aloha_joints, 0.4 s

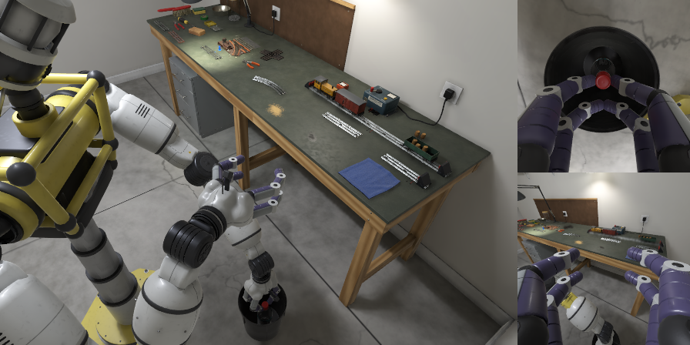R joints 38 21 -21 127 -115 67 -94, 661 -2 1150, 42 88 -21, 90 -43 0, 101, tips 30 -63 234, 29 63 235, -29 63 234, -29 -63 234. L joints 51 -3 -102 38 -110 55 -87, 671 21 266, 0 0 -100, -75 -66 0, 27, tips 30 25 235, 29 -28 234, -29 -10 228, -29 10 229. Torso joints 592. Camera 699 -719 1858, -3 72 -70, 100 4 -1
[0.890, -0.049, -1.780, 0.659, -1.918, 0.955, -1.527, 0.13, 0.030, 0.025, 0.235, 0.029, -0.028, 0.234, -0.029, -0.010, 0.228, -0.029, 0.010, 0.229, 0.655, 0.371, -0.374, 2.220, -2.005, 1.170, -1.647, 0.50, 0.030, -0.063, 0.234, 0.029, 0.063, 0.235, -0.029, 0.063, 0.234, -0.029, -0.063, 0.234, 0.592]

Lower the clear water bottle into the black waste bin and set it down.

[0.885, -0.055, -1.781, 0.644, -1.920, 0.945, -1.532, 0.06, 0.030, -0.001, 0.224, 0.028, 0.010, 0.217, -0.029, 0.008, 0.220, -0.029, -0.008, 0.220, 0.654, 0.371, -0.374, 2.220, -2.005, 1.170, -1.647, 0.50, 0.030, -0.063, 0.234, 0.029, 0.063, 0.235, -0.029, 0.063, 0.235, -0.029, -0.064, 0.234, 0.592]
